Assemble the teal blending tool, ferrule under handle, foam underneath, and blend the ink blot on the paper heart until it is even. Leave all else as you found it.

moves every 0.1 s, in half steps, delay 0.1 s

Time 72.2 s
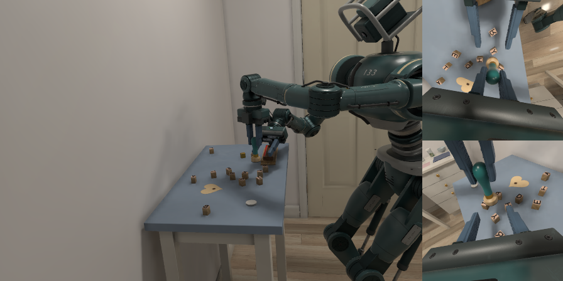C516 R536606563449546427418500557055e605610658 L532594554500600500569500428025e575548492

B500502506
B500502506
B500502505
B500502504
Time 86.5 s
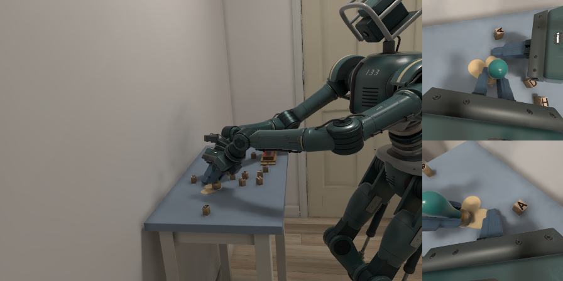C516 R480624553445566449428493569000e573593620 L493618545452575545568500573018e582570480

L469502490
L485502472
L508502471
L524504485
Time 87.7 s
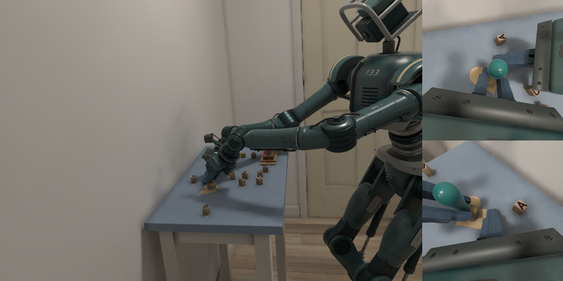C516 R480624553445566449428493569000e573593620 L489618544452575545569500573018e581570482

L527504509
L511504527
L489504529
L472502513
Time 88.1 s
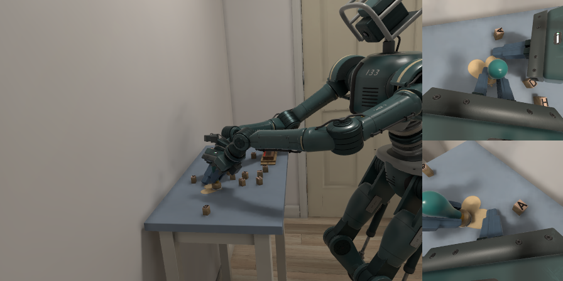C516 R480624553445566449428493569000e573593620 L493618545452575545568500573018e582570480

L469502490
L485502472
L508502471
L524504485
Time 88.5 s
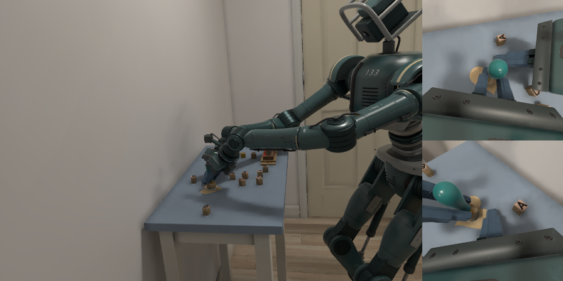C516 R480624553445566449428493569000e573593620 L489618543452575545569500573018e582570480

L527504509
L511504527
L490504531
L472502513
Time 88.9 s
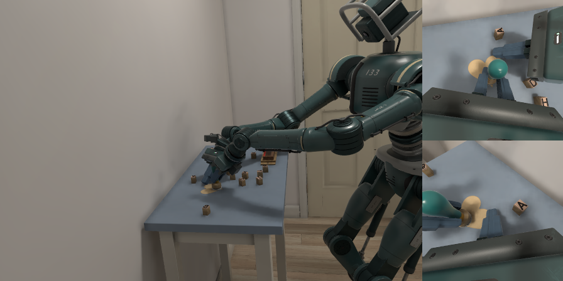C516 R480624553445566449428493569000e573593620 L493618544451575545568500573018e582571478

L469502490
L485502472
L508504471
L522504484
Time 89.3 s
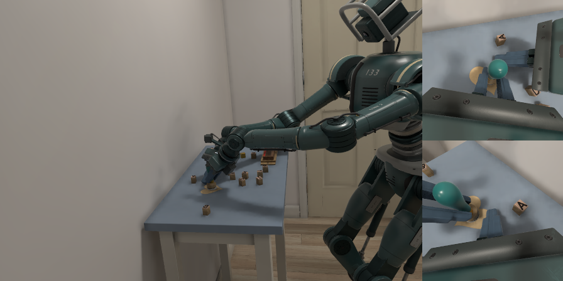C516 R480624553445566449428493569000e573593620 L489618543452575545569500573018e582571480

L527504509
L511504527
L492504531
L487502523
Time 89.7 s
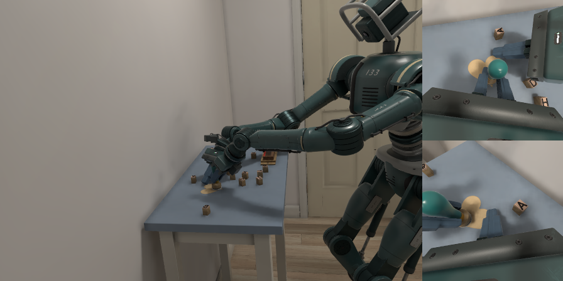C516 R480624553445566449428493569000e573593620 L493618545452575545568500573018e582571480

L493502507
hold
hold
L483504490
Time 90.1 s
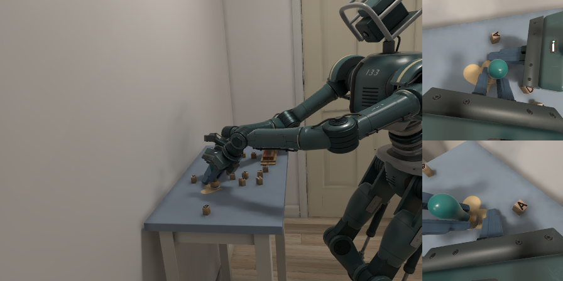C516 R480624553445566449428493569000e573593620 L492618547452575545569500573018e581571481

L472504481
L485504472
L508504471
L524504487
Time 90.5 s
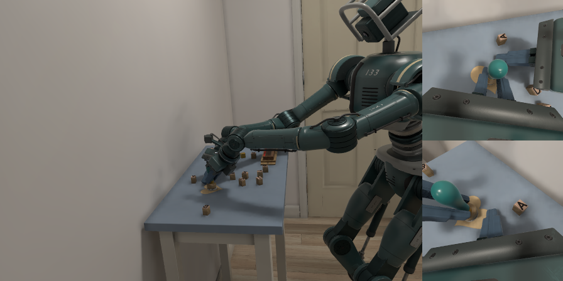C516 R480624553445566449428493569000e573593620 L490618542452575545568500573018e582571480

L527504509
L511504527
L489504529
L474502513
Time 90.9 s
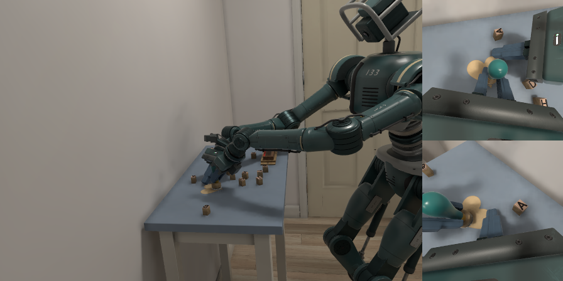C516 R480624553445566449428493569000e573593620 L493618545452575545568500573018e582571478

L469502490
L485502472
L508504471
L524504487
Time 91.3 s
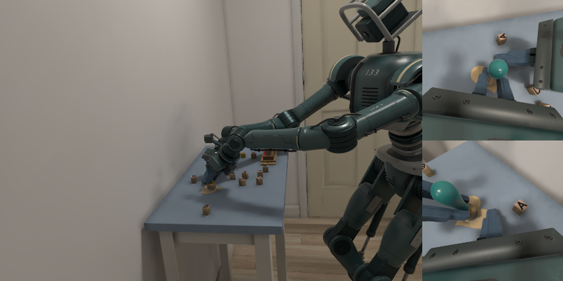C516 R480624553445566449428493569000e573593620 L489618543452575545569500573018e581571482

L527504509
L511504527
L489504529
L472502513
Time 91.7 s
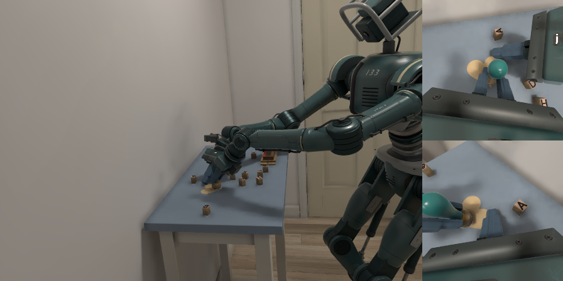C516 R480624553445566449428493569000e573593620 L492618546452575545569500573018e582571480

L469502490
L485502474
L506504470
L522504484
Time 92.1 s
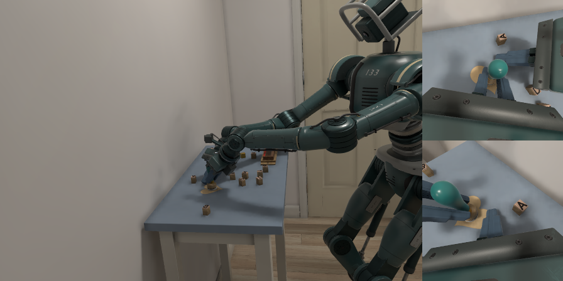C516 R480624553445566449428493569000e573593620 L489618543452575545569500573018e581571482

L527504507
L513504528
L490504531
L472504515
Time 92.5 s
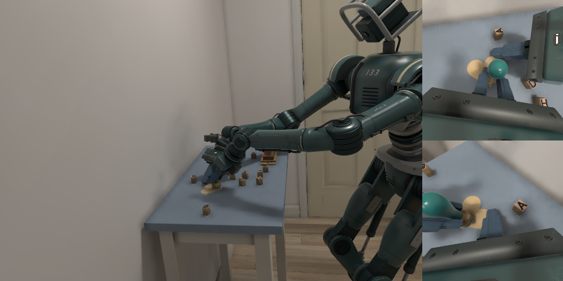C516 R480624553445566449428493569000e573593620 L492618546452575545569500573018e582571480

L469502490
L485502472
L506502468
L522504484
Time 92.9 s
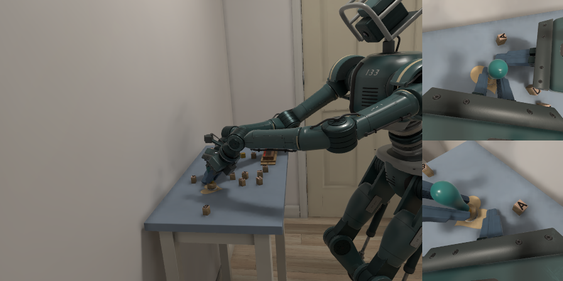C516 R480624553445566449428493569000e573593620 L490618542452575545568500573018e582571480

L527504509
L511504527
L490504531
L472504513
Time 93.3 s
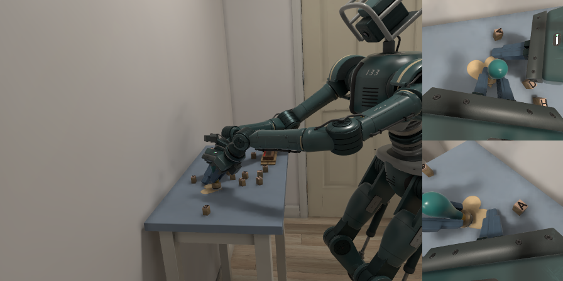C516 R480624553445566449428493569000e573593620 L492618546452575545569500573018e582571480

L469502490
L485502472
L508502471
L524504487
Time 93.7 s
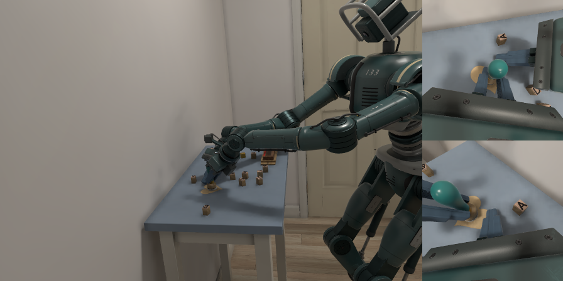C516 R480624553445566449428493569000e573593620 L490618542452575545568500573018e582571480

L527506509e509494475
L511504525
L489502529
L472502515
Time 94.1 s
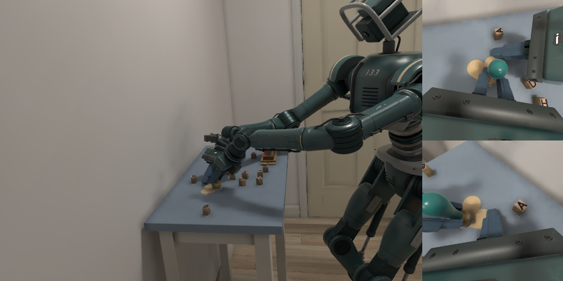C516 R480624553445566449428493569000e573593620 L492618546452575545569500573018e582570480

L469502490
L485502472
L508504471
L524504487
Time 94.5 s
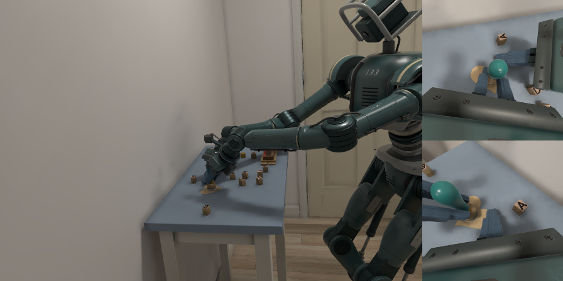C516 R480624553445566449428493569000e573593620 L490618542452575545568500573018e581570480

L527504507
L511504525
L489504529
L472502515
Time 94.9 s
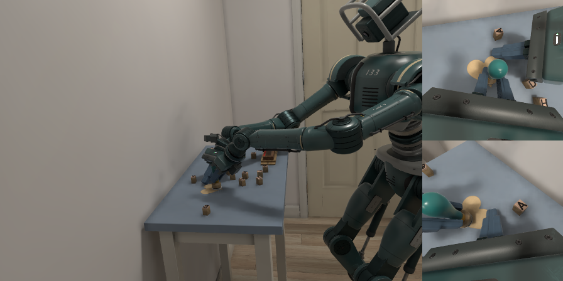C516 R480624553445566449428493569000e573593620 L492618546452575545569500573018e582570480

L469502490
L485502472
L508504471
L524504487
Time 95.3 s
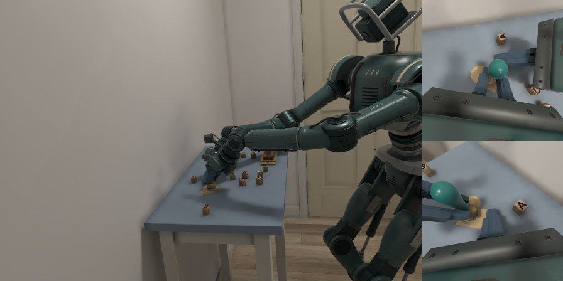C516 R480624553445566449428493569000e573593620 L490618542452575545568500573018e581570480

L527504507
L519504512
hold
L500504500
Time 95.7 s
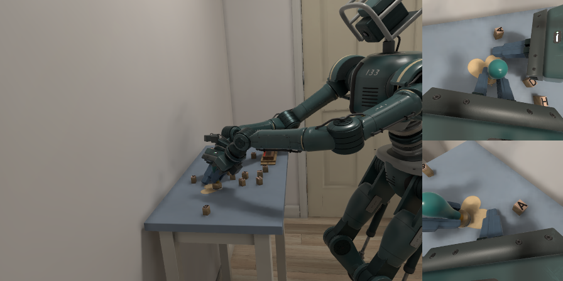C516 R480624553445566449428493569000e573593620 L494618543451575545568500573018e583570476

hold
L498504502
L490504513
L479504524
L470502515
